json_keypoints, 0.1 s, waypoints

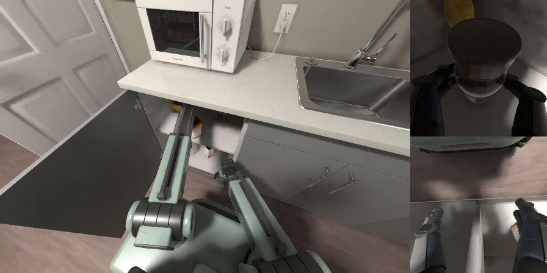R 403 35 370, 11 -4 -99, 0 100 -4, 126, tips 0 -75 146, 12 74 147, -12 74 147. L 818 224 617, 53 -65 -55, -78 -63 0, 70, tips 0 47 146, 12 -41 147, -12 -40 146. Camera 32 30 1237, 59 24 -77, 38 -93 0
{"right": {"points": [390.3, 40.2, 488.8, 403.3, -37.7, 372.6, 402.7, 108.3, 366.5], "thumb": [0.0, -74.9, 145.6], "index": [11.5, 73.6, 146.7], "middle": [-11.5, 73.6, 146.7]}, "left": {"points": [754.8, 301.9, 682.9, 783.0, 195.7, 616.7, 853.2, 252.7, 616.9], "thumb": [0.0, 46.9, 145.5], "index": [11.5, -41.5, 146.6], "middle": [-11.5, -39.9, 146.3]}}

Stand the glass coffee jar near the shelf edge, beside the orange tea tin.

{"right": {"points": [389.7, 41.0, 489.1, 402.8, -37.2, 373.2, 401.8, 108.8, 366.6]}, "left": {"points": [749.7, 302.4, 699.8, 785.0, 200.4, 635.2, 843.3, 248.4, 635.4], "thumb": [0.0, 18.5, 140.7], "index": [11.5, -17.0, 141.8], "middle": [-11.5, -17.3, 142.0]}}
